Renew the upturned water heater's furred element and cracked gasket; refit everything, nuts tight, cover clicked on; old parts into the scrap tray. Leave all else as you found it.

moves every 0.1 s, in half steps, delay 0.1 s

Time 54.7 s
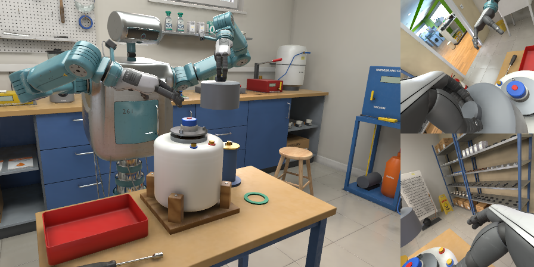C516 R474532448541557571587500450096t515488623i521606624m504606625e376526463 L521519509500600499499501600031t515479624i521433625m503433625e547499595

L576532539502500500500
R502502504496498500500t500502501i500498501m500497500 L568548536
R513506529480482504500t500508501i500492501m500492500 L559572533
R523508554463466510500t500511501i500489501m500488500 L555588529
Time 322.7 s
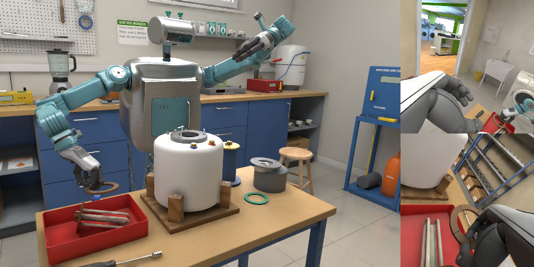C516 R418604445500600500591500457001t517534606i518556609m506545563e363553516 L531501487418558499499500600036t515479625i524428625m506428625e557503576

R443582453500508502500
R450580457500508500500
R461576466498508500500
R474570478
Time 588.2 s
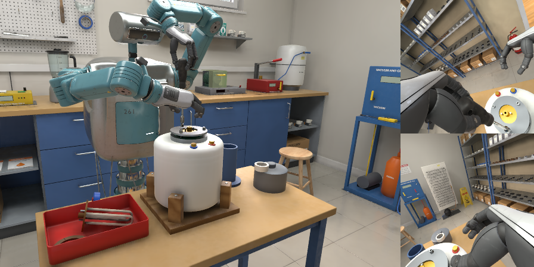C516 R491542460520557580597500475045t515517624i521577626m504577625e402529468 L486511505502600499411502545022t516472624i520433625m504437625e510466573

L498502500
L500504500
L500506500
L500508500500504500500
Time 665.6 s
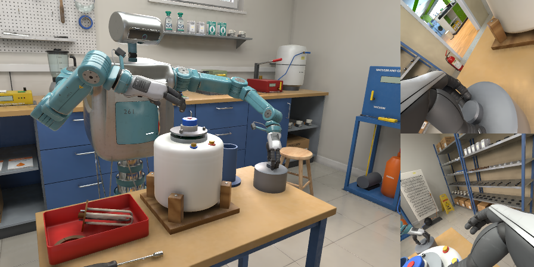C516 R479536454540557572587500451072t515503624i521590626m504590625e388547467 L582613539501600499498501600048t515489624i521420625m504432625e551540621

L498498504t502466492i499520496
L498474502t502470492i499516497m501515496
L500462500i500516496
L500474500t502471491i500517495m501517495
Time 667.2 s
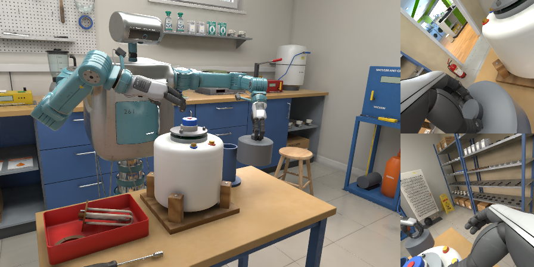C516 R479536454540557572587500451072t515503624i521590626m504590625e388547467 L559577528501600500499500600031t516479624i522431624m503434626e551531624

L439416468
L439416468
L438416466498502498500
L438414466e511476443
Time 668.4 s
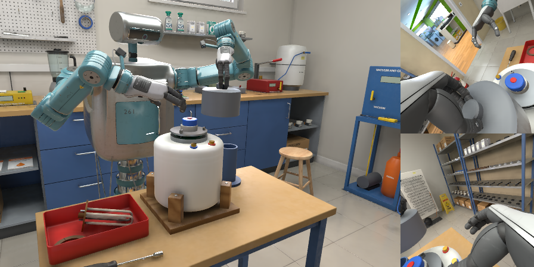C516 R479537454540557572587500451072t515503624i521590626m504590625e388547467 L519525508502600500499500600031t516479624i522431624m503434626e552514588

L419480453500500498500
L413500450e467472429
L413514450e466476435
L430528458498500500500e475496448
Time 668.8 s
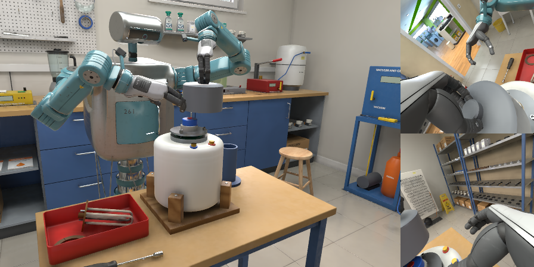C516 R479536454540557572587500451072t515503624i521590626m504590625e388547467 L502522498503600500499500600031t516479624i522431624m503434626e545507573

L451542471e484512461
L476556484e500522484
L493556495
L500536502
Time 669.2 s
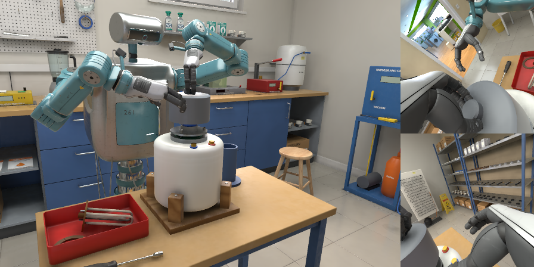C516 R479537454540557572587500451072t515503624i521590626m504590625e388547467 L493531493503600500499500600031t516479624i522431624m503434626e542508564

L500514502t500470490i499515496
hold
hold
hold
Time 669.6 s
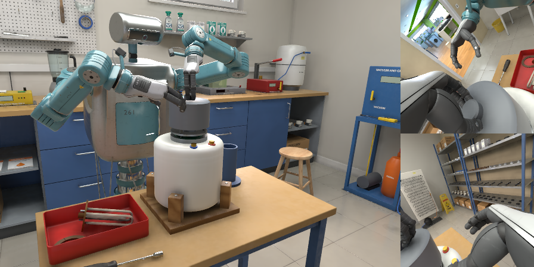C516 R479536454540557572587500451072t515503624i521590626m504590625e388547467 L493535493503600499499501600031t515479624i521431625m503434626e543510565

Lt502464487i499520494m501518492
L500500502t502463486i499521493m501519491
Lt502462486
L500504500
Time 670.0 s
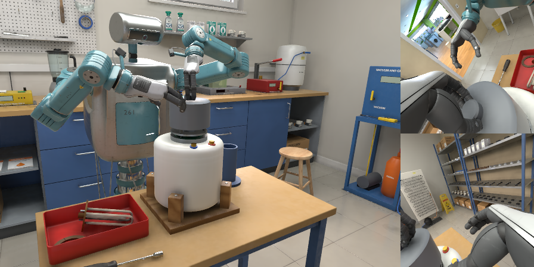C516 R479536454540557572587500451072t515503624i521590626m504590625e388547467 L493535493503600499499501600031t515479624i521431625m503434626e543510565

L498518500t502462485
L498532500
L500538500502500500500
L500538500
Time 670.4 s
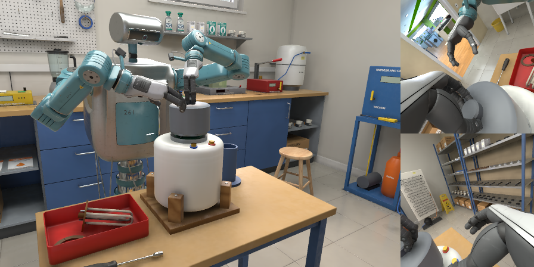C516 R479536454540557572587500451072t515503624i521590626m504590625e388547467 L493539493503600499499501600031t515478624i521431625m502434626e543512565

L500536500
L500532500
L500526502
L500522500
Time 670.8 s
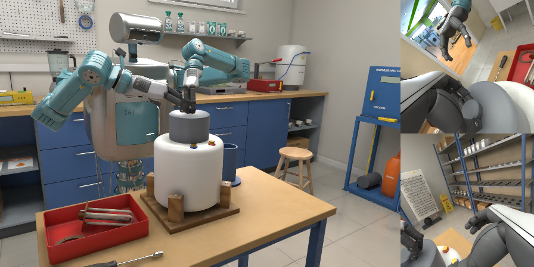C516 R479536454540557572587500451072t515503624i521590626m504590625e388547467 L493547493503600500499500600031t515479624i522432625m502435625e544516565

L502524500
L502532500
Lt504462486i499521493m502516494
L502532500
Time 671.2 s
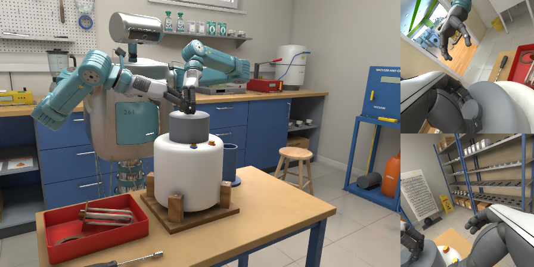C516 R479536454540557572587500451072t515503624i521590626m504590625e388547467 L493547494503600499499501600031t515479624i522432624m502435625e545517565

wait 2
L502522500
L502514500
L502504500
L500496500
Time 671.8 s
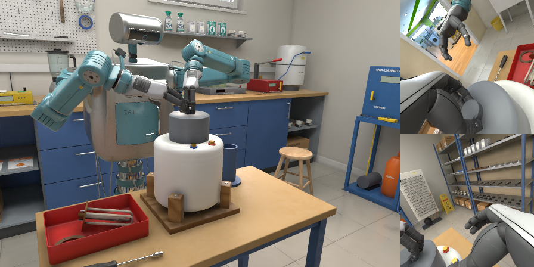C516 R479537454540557572587500451072t515503624i521590626m504590625e388547467 L493547494503600500499500600031t515479624i522432624m503435625e545517565

hold
L500496498
hold
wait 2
R468488521477504514500t500496500i500504500m500504500
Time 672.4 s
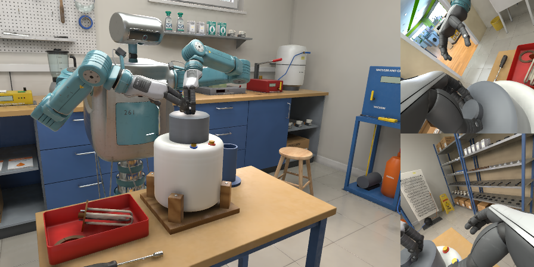C516 R479536454540557572587500451072t515503624i521590626m504590625e388547467 L493547493503600500499500600031t515479624i522432624m503435626e544517565

R436476544454510528500 Lt502470491i499516495m502513495
R421470554445512535500 L500498500t500489498i499505499m501504499
R423472554445510537500 Lt500501500i500499500m500499500
R425472553445510537500 Li500498500m499499500
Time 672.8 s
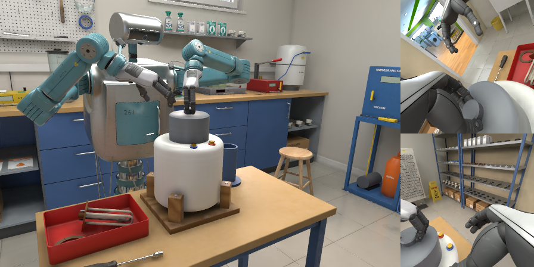C516 R468533461532579552584501446079t515500624i521594626m504594625e378541464 L493547493503600500499500600032t516480624i522432625m503435626e545517565

R425474555445510535500 Lt500501500i500498500m499498500
R425474555445510535500e476414502 Lt500501500i500498500m500498500
R431476551449510535500e477400508 Lt500504499i500494500m500493499
R457486532468506523500e487428509 Lt500508499i500488500m501486499
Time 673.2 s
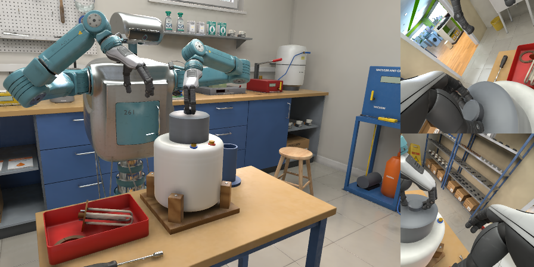C516 R452528471511598514579500439079t515499624i521594626m504594625e372526464 L493547493503600500499500600037t516483624i522429625m502432626e544517565

R485496511 L500494500t500509500i499487500m501485499
L502454498t500505501i499492501m501490500
L504414504t500500501i499499501m501497500
L529424527500496500500t500503500i500496500m501495500
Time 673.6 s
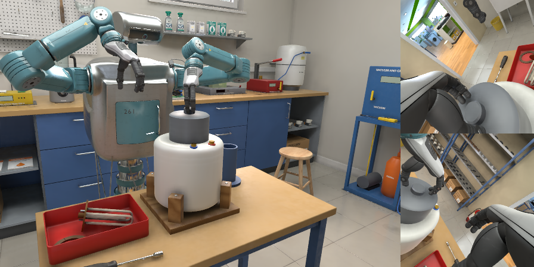C516 R446527475500600500577499436079t515499624i521594626m504594625e370517465 L493543493503600500499500600059t515491624i521416625m503418625e544515565

L555462551500492500500t500509500i500491500m500490500e526490560
L572484561498492502500t500511500i500489500m500489500e534500583
L574486561500492502500e532508585
L572486561500490502500
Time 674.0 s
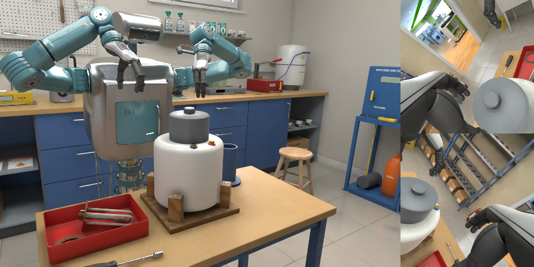C516 R446527475500600500577500437079t515499624i521594626m504594625e370517465 L503532502502600500494501600073t515497624i521409626m504409625e548511575

L572488561500490500500t500501500
R500500500 L572488563500490500500
L572486563502490502500
L572486561502490502500
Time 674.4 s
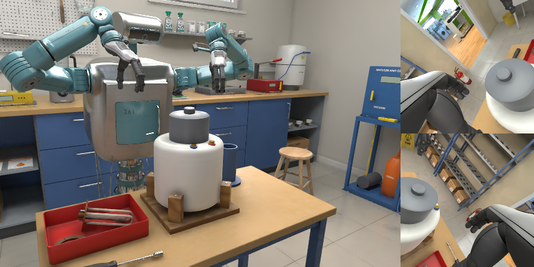C516 R446527475500600500577500437079t515499624i521594626m504594625e370517465 L518529515502600499488501599080t515501624i521406626m504406625e553514592

L568488556500492502500
L544492536500494502500
hold
hold
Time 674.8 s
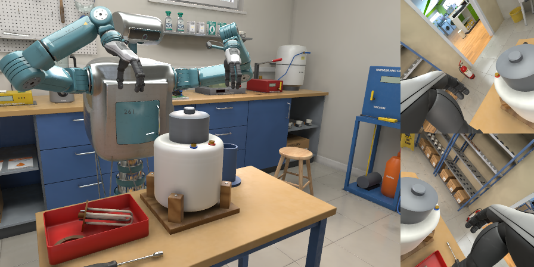C516 R446527475500600500577500437079t515499624i521594626m504594625e370517465 L532527525500600499482501598080t515501624i521406626m504406625e554517606

L498500498
hold
hold
hold
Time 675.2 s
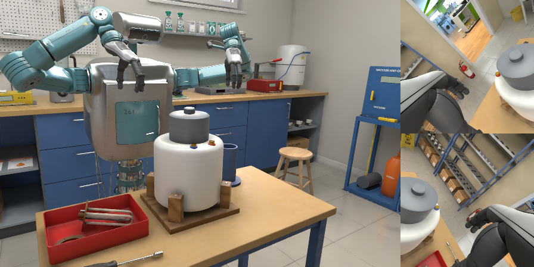C516 R446527475500600500577500437079t515499624i521594626m504594625e370517465 L532527526500600500481500598080t515501624i521406626m504406625e554517605

hold
hold
hold
hold
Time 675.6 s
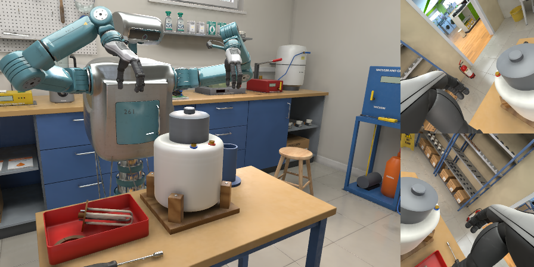C516 R446527475500600500577500437079t515499624i521594626m504594625e370517465 L532527525500600500481500598080t515501624i521406626m504406625e554517605

hold
hold
hold
hold
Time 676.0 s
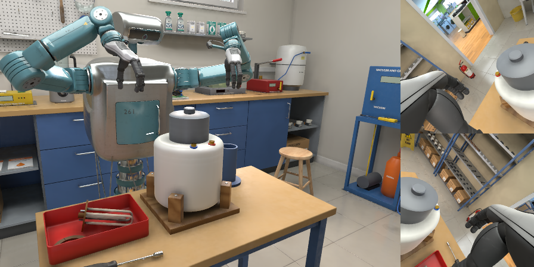C516 R446527475500600500577500437079t515499624i521594626m504594625e370517465 L532527525500600500481500598080t515501624i521406626m504406625e554517605

done
